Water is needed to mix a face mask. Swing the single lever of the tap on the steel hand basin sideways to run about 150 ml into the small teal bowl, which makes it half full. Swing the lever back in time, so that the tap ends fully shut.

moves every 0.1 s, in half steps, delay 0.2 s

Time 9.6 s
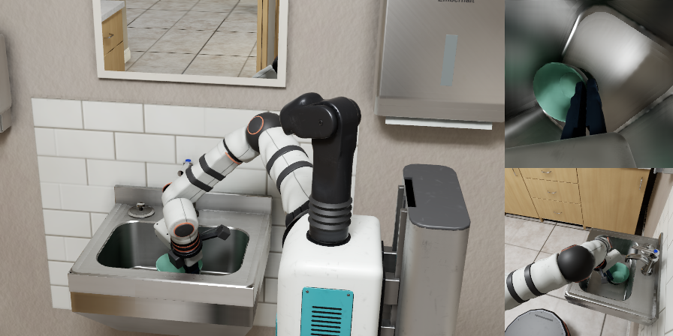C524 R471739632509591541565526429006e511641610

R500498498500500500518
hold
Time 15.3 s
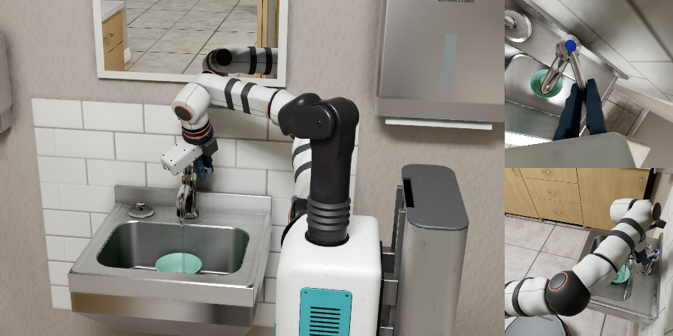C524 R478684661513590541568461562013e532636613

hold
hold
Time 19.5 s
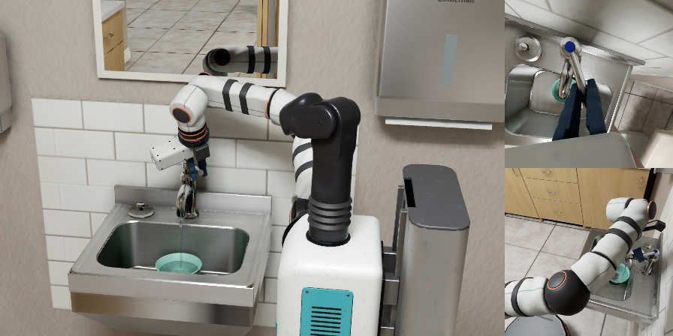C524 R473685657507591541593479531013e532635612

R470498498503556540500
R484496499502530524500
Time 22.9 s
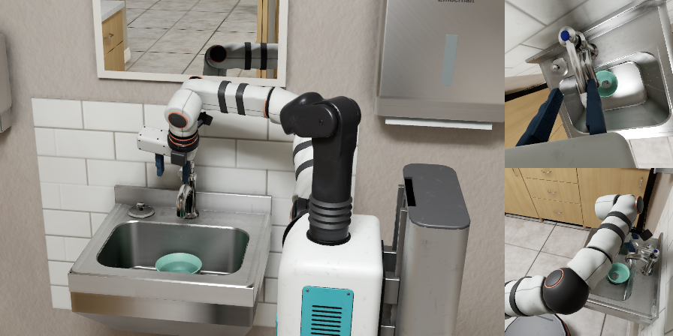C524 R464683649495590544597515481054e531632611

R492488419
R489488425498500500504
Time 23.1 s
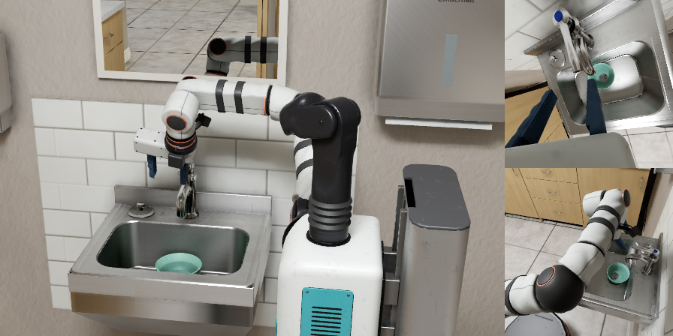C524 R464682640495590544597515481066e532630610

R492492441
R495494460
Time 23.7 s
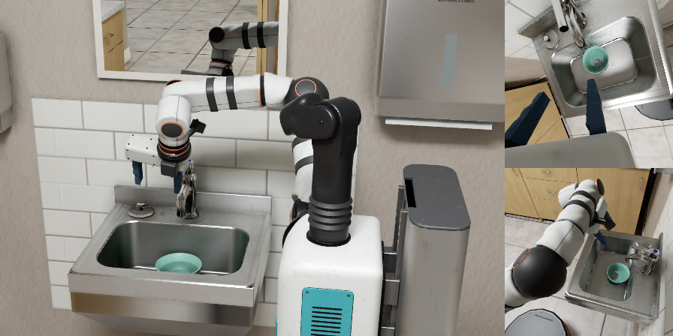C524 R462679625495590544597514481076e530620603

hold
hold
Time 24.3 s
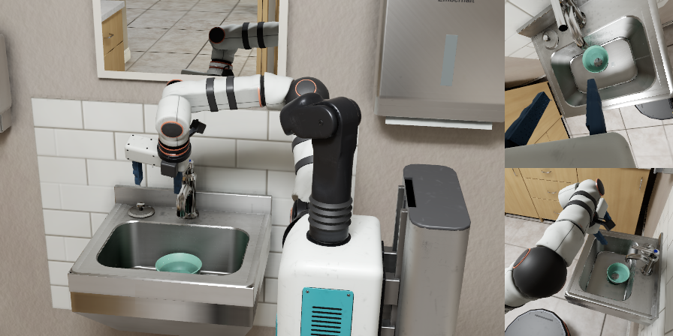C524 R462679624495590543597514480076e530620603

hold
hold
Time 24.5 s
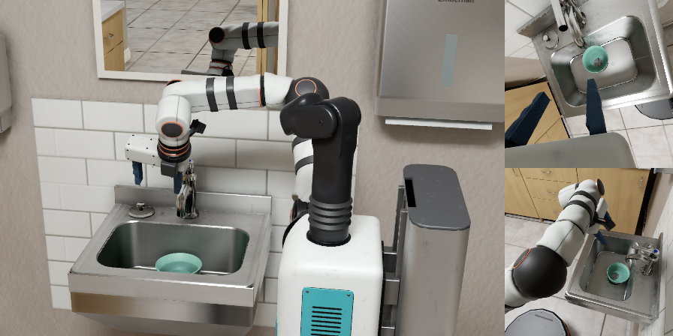C524 R462679624495590543597514480076e530620603

hold
hold
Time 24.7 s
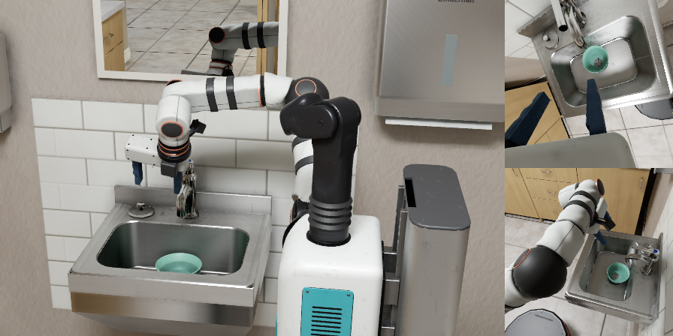C524 R462679624495590543597514480076e530620603

hold
hold
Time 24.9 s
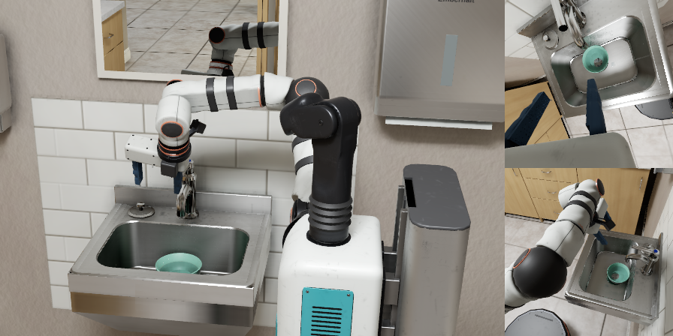C524 R462679624495590543597514480076e530620603

hold
hold
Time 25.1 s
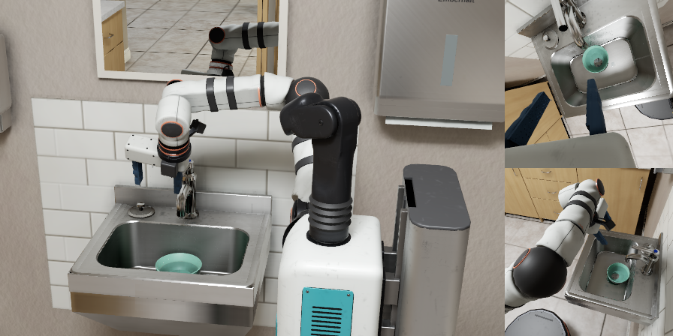C524 R462679624495590543597514480076e530620603

hold
hold
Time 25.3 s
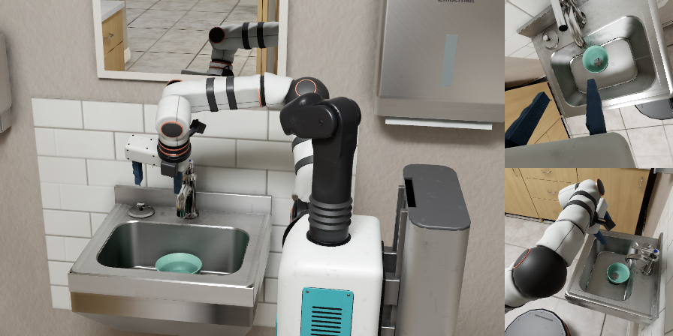C524 R462679624495590543597514480076e530620603

done
